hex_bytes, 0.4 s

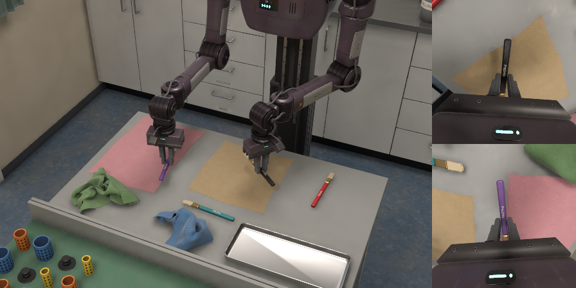R -172 1166 1393, 0 100 0, -98 0 21, 15. L 128 1173 1357, 0 100 0, -90 0 -44, 15. Base. Camera 2069, -1 62 78, 100 1 0

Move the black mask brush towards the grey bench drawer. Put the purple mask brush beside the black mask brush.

78E8517E27E77F66B1E6775A9868277F78024C2E5F800800800
